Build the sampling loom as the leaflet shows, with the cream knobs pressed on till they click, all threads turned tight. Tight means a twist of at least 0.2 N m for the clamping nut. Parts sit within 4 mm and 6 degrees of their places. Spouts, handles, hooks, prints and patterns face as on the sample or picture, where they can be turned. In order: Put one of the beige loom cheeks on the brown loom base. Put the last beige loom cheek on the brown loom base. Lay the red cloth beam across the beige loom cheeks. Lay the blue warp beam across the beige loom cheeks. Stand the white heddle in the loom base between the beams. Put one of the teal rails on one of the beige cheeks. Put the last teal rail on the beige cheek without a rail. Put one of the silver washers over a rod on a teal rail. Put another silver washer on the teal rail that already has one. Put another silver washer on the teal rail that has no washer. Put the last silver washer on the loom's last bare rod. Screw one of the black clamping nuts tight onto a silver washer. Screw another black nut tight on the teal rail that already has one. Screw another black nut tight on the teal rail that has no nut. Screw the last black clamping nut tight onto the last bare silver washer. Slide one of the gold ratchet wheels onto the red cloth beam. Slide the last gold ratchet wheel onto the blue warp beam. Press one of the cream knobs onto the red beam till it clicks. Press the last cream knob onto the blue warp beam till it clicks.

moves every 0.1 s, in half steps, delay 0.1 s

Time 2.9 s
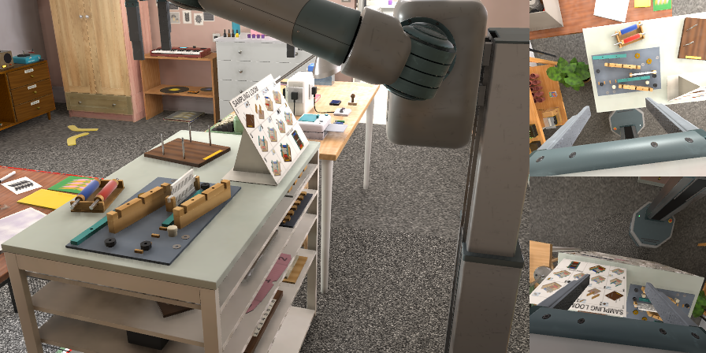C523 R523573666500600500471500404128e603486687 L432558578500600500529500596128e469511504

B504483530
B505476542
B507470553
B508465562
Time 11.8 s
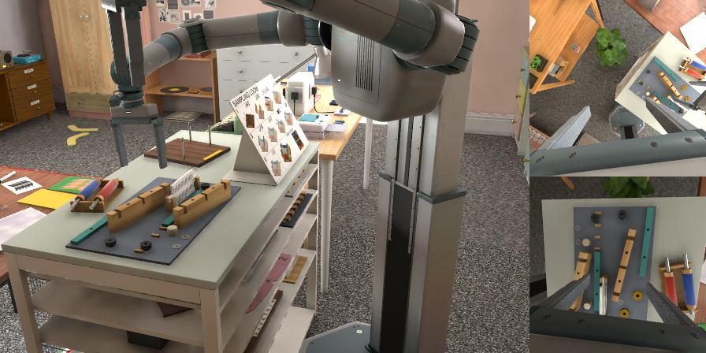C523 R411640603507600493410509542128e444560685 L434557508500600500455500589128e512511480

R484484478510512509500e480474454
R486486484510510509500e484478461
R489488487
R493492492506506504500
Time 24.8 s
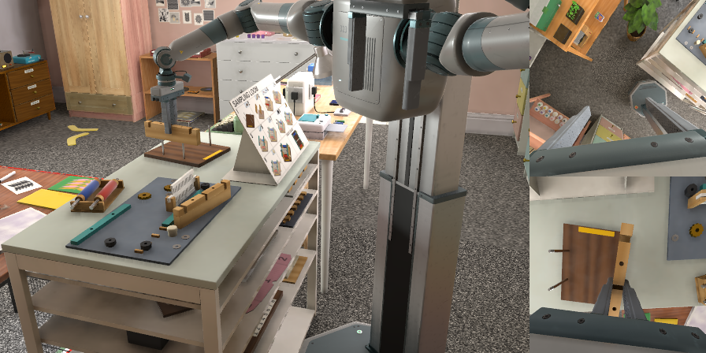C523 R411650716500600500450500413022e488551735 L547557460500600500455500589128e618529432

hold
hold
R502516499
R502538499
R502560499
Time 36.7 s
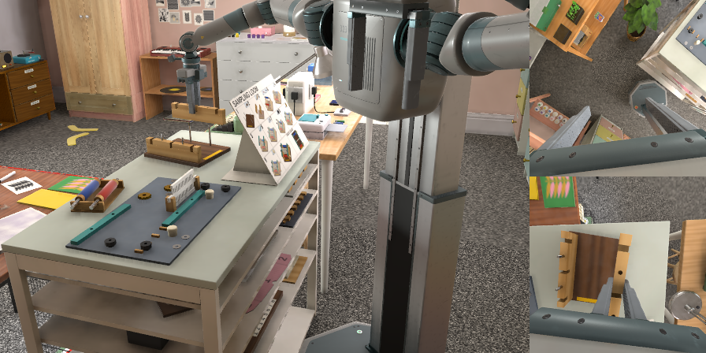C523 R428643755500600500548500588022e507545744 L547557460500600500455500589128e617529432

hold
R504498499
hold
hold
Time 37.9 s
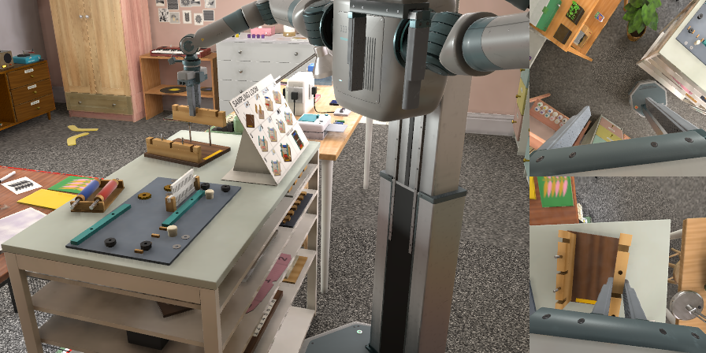C523 R428645754500600500549500587022e507545744 L547557460500600500455500589128e617529432

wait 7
R503498497
R502502495500502500500
R502506495
R503508497
R503508497
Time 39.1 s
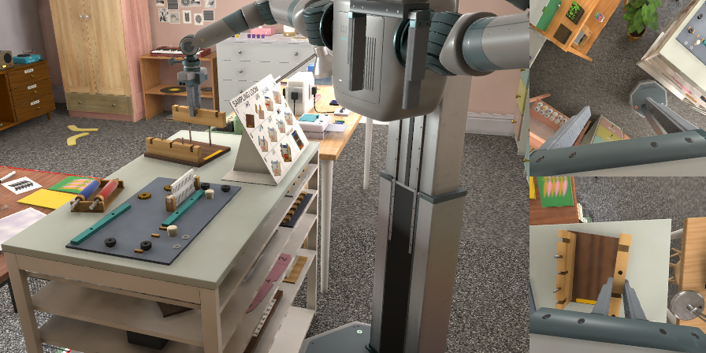C523 R428645754500600500549500587022e507545743 L547557460500600500455500589128e617529432

R504508499
R502508499
R502508499
R502508499
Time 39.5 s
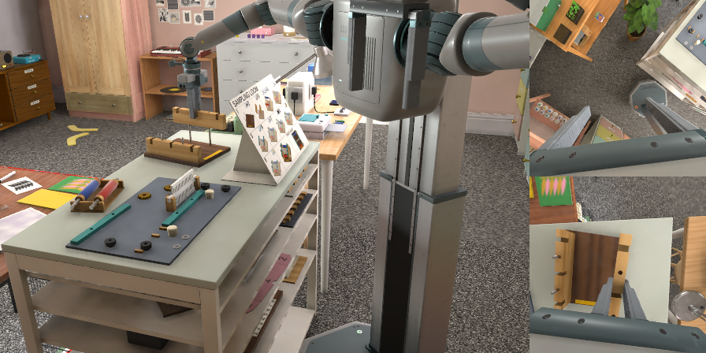C523 R428648754500600500549500587022e506545743 L547557460500600500455500589128e617529432

R502508499
R504510499
R504508499
R501506497500500500500
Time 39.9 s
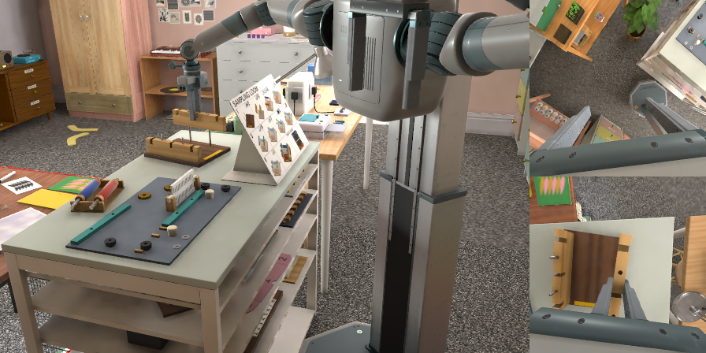C523 R428649754500600500549500587022e505546743 L547557460500600500455500589128e617529432

R502494499
hold
hold
hold
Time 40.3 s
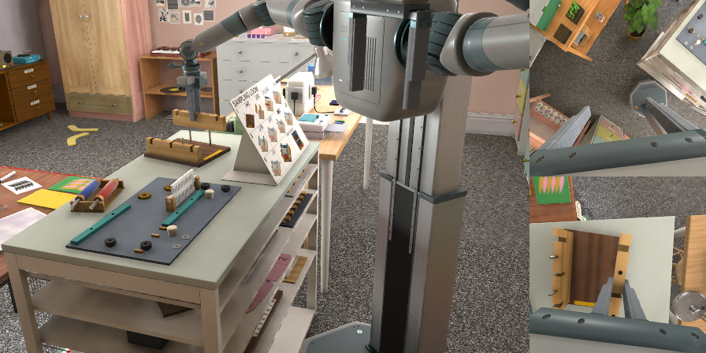C523 R428649754501600500549499587022e504546743 L547557460500600500455500589128e617529432

hold
hold
R504500499498500505500
R506504498497500510500
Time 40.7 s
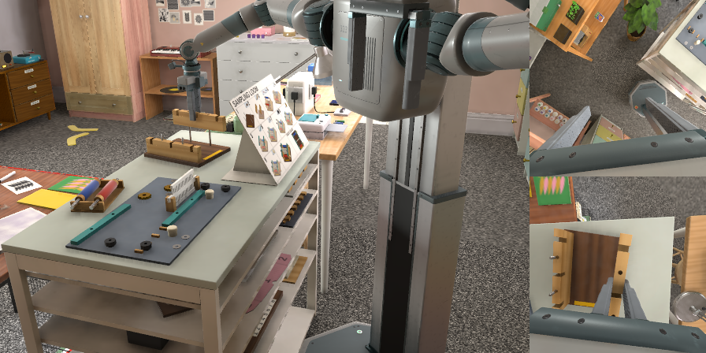C523 R428649754500600500549500587022e505546743 L547557460500600500455500589128e617529432

R506504498501500508500
R503504497506500504500
R501506497510500499500
R501506496511500496500
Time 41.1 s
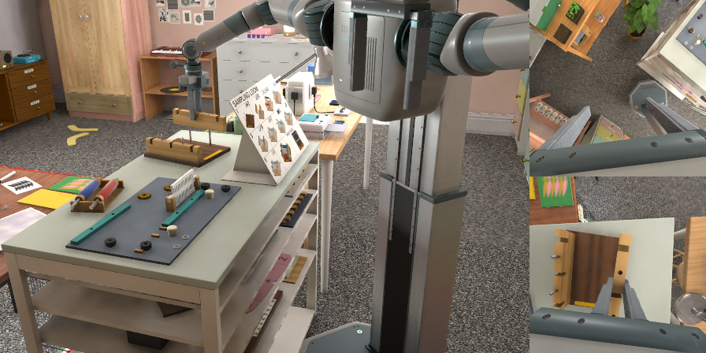C523 R428649754498600500549501587022e506545743 L547557460500600500455500589128e617529432

R501508496508500493500
R499506496504500494500
R499508498500500494500
R499506498494500496500
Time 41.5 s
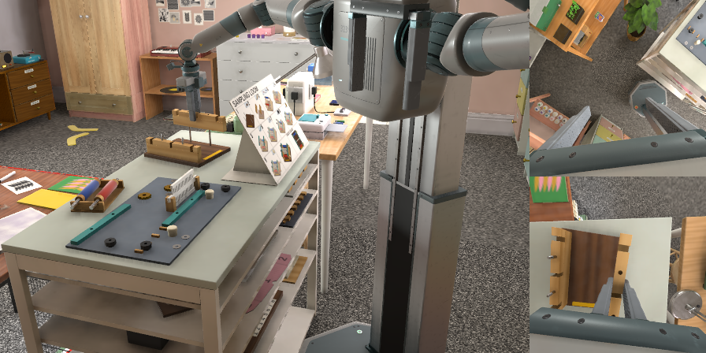C523 R428649754502600504549495587022e503546742 L547557460500600500455500589128e617529432

R500504500490500497500
R501496502487502500500
R503494501489502504500
R505494502488500508500
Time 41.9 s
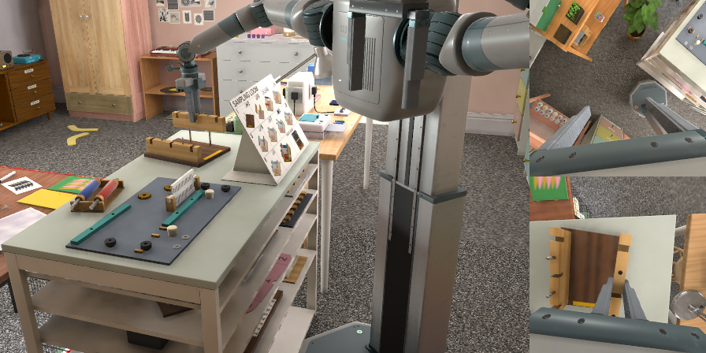C523 R428651754504600500549498587022e502546742 L547557460500600500455500589128e617529432

R507494502491500510500
R506494500495500510500
R506494500501500510500
R506494498506500506500
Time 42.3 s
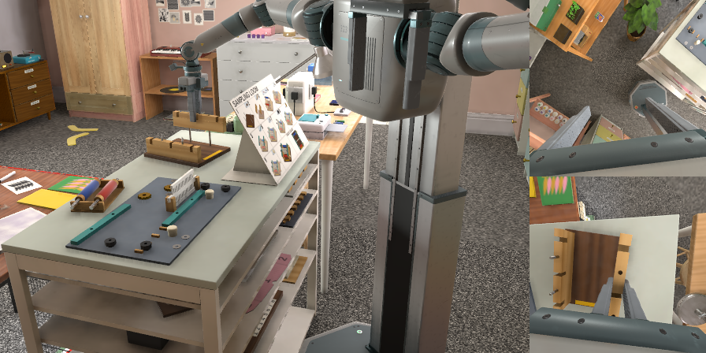C523 R428651754499600495549505587022e504546743 L547557460500600500455500589128e618529432

R503494497508500499500
R501494496508500493500
hold
hold
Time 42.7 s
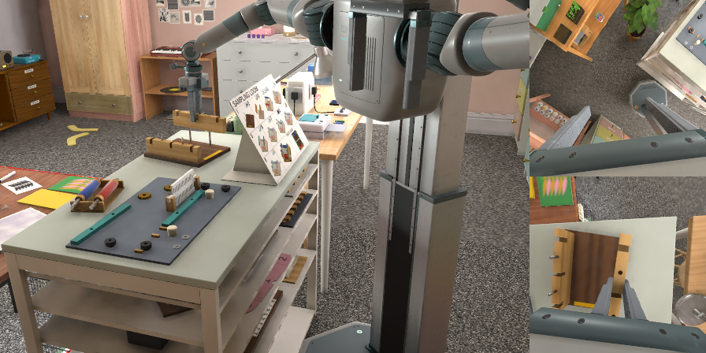C523 R428651754499600499549501587022e505545743 L547557460500600500455500589128e617529432

hold
hold
hold
hold
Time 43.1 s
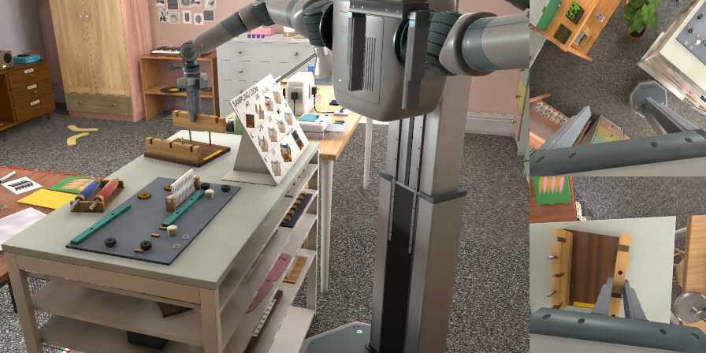C523 R428651754500600500549500587022e504545743 L547557460500600500455500589128e617529432

hold
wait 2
R502516499
R504538501
R504560499
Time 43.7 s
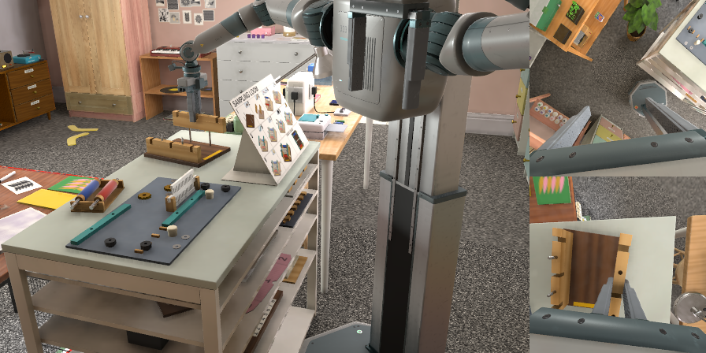C523 R428651754500600500549500587022e504545742 L547557460500600500455500589128e617529432

R503570501
R502562499
R503550501
R503532501
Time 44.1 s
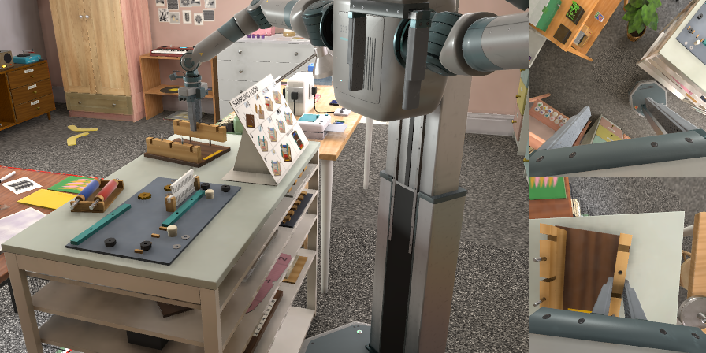C523 R428661754500600500549500587022e499548740 L547557460500600500455500589128e617529432

R504522499
hold
hold
hold
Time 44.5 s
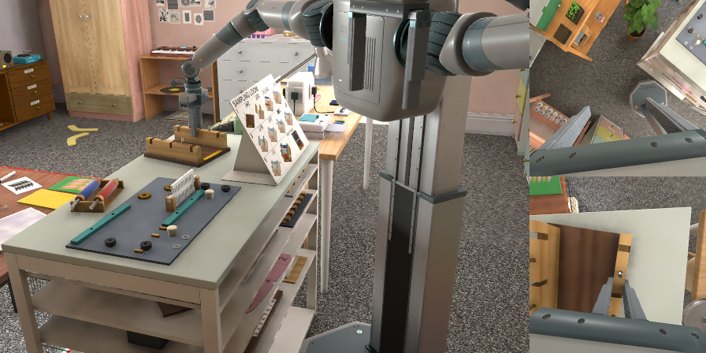C523 R428666754500600500549500587022e496549739 L547557460500600500455500589128e618529432

hold
R504498499500500500512
hold
hold
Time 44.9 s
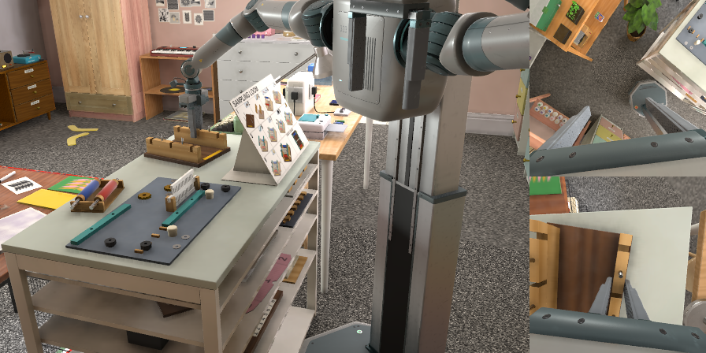C523 R428667754500600500549500587034e496549739 L547557460500600500455500589128e617529432

hold
R502498499
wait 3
R502476499
R501452497500502500500
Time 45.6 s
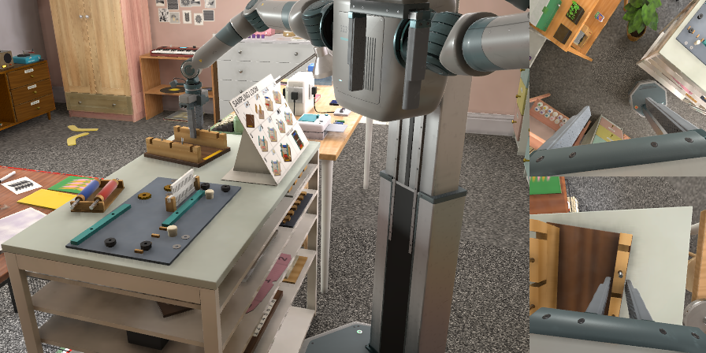C523 R428667754500600500549500587034e496549739 L547557460500600500455500589128e617529432

R499420492500508500500
R495402480500518500500e541482520
R480408450500526500500
R464428415500532500500
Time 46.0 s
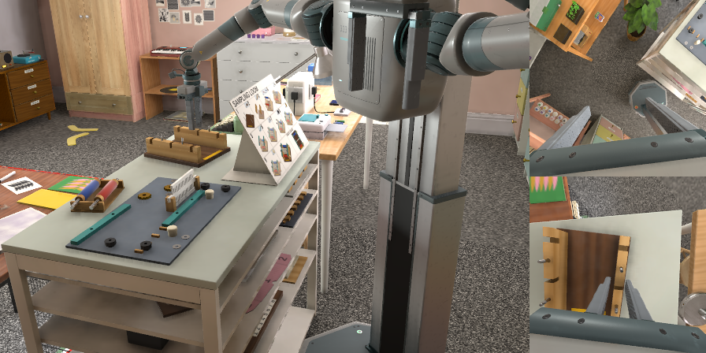C523 R427656752500600500553500585034e500547741 L547557460500600500455500589128e617529432

R449456384500532500500
R442478368500532500500
R437492361500532500500
R439498360500532500509
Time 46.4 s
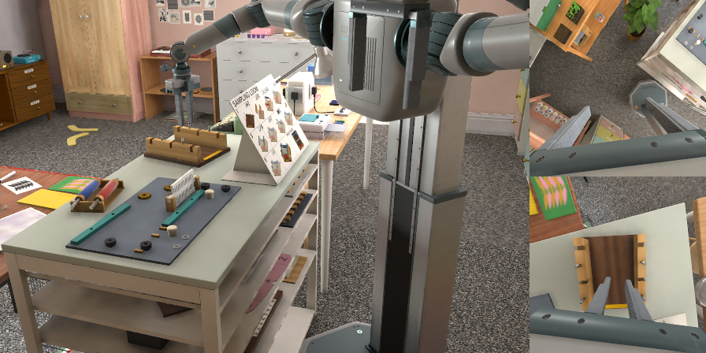C523 R420649736500600500567500574034e499547740 L547557460500600500455500589128e617529432

R439500360500534500500
R439500360500534500500
R439500360498534501500
R438500358499534503500
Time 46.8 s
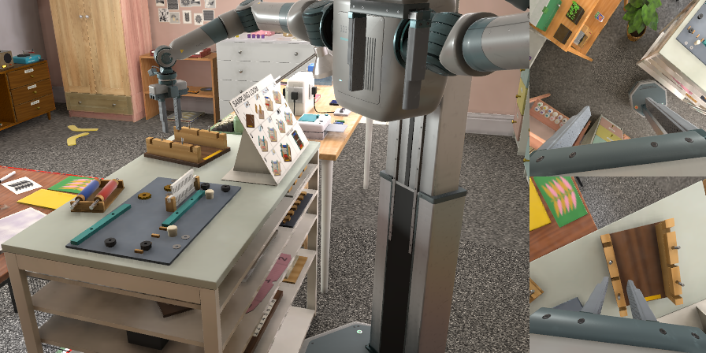C523 R410649715501600500579499562043e489550735 L547557460500600500455500589128e617529432

R438500358499534503500
R438500358501534502500e413522433
R439500360500532500500
R439500360500532500500
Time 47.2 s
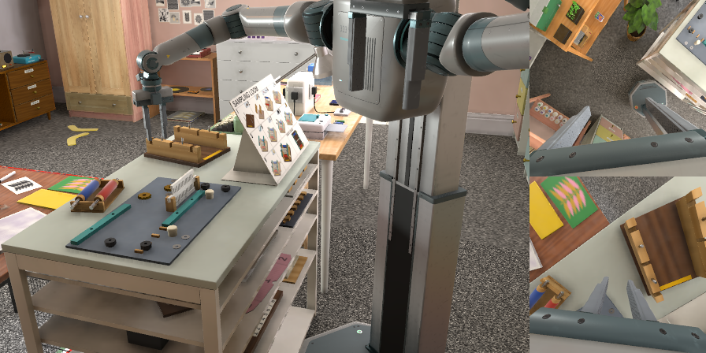C523 R401650693500600500589500546043e477555727 L547557460500600500455500589128e618529432

R439500360500534500500
R439502360500534500500
R436500359501534502500
R438500358501532502500
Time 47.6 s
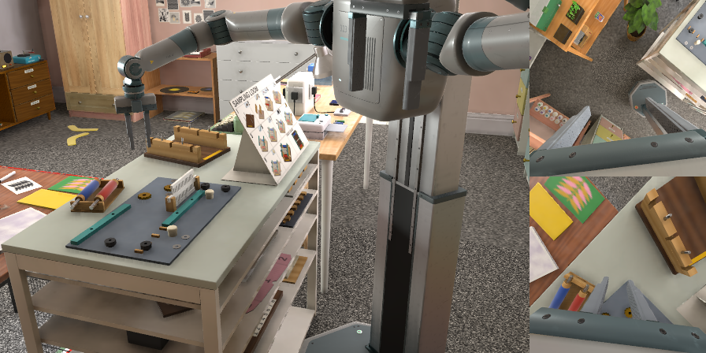C523 R391650672500600500595500530043e463558715 L547557460500600500455500589128e618529432

R438500358501532502500
R439502360500532500500e426514379
R440508362500532500500
R441516366501532502500
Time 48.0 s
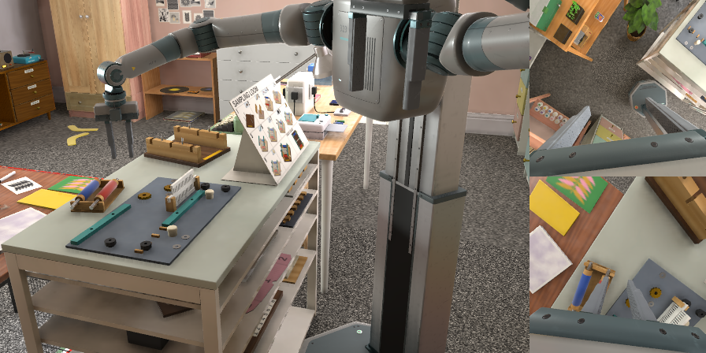C523 R381651651501600500599499513043e452561698 L547557460500600500455500589128e618529432

R450530386501532502500
R460544410499532503500
R477548445499526503500
R490544472499518503500
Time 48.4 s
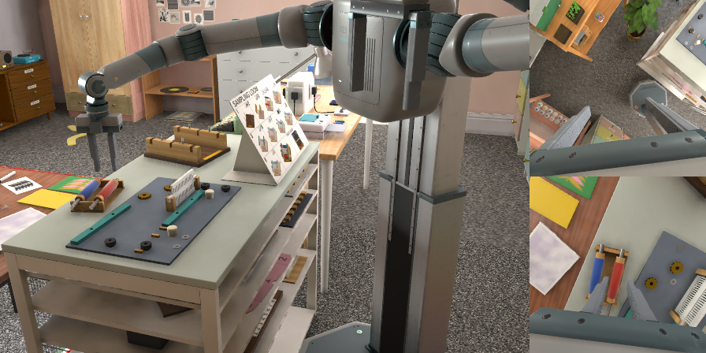C523 R373656634501600500600499496043e443565680 L547558460500600500455500589128e618529432

R497532491
R499522498
R502512499500502500500
hold
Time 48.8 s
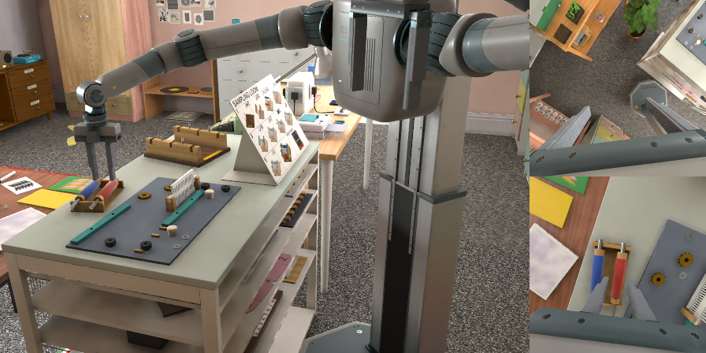C523 R372661631500600500600500491043e442568675 L547557460500600500455500589128e618529432

hold
hold
hold
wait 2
R501498502
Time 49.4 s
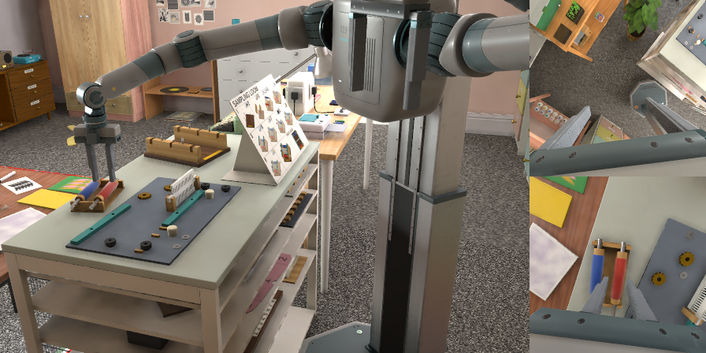C523 R372662631500600500600500490043e442569674 L547557460500600500455500589128e618529432

R501498504
R501498504
R501498504
hold
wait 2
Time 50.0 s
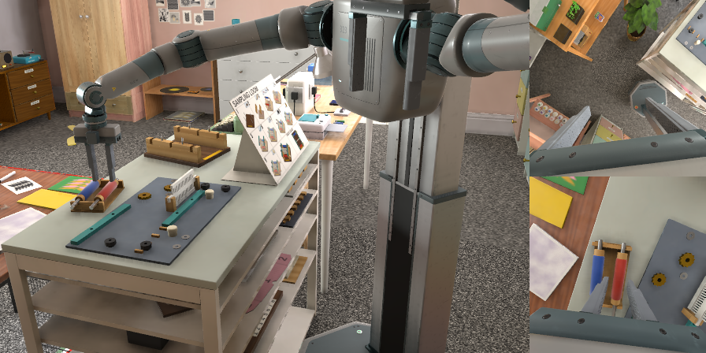C523 R372662632500600500600500490043e442569674 L547557460500600500455500589128e618529432

R504520499
R508540497
R508556497
R506558500
R504548501
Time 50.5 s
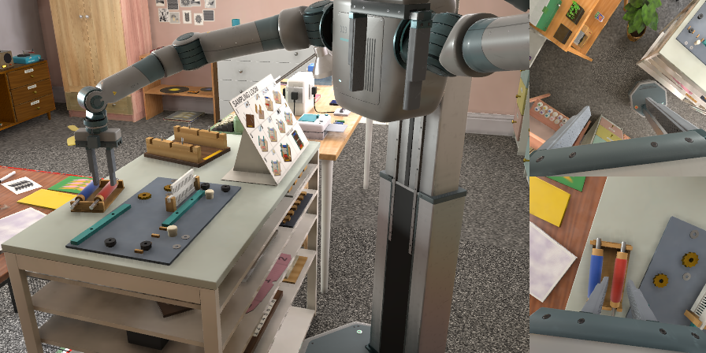C523 R372666631500600500600500490043e442571673 L547557460500600500455500589128e618529432

R502536499
hold
hold
hold
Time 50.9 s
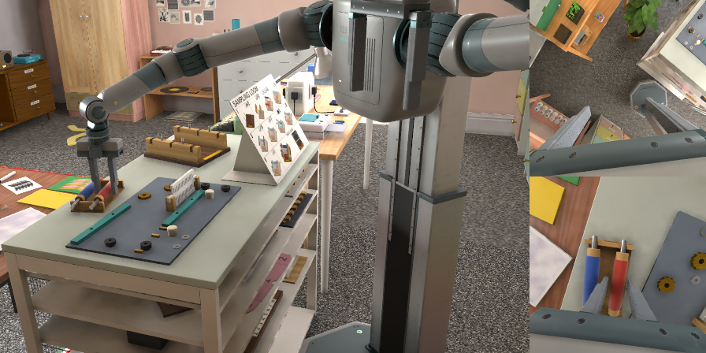C523 R373673631500600500600500490043e442575671 L547557460500600500455500589128e618529432

R503500501500500500460
R503500501500500500460
R503498501500500500460
hold
